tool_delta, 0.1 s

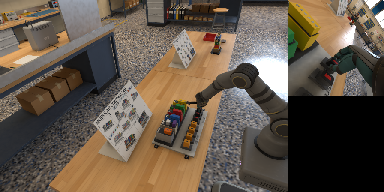R 317 837 934, 0 100 4, 40 -4 92, 16, tips 13 27 103, 18 55 105, 3 55 105. Base. Camera 889, -4 60 80, 100 7 0

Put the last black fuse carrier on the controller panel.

R498501493500500501508t500493500i500505500m500506500 B500500500
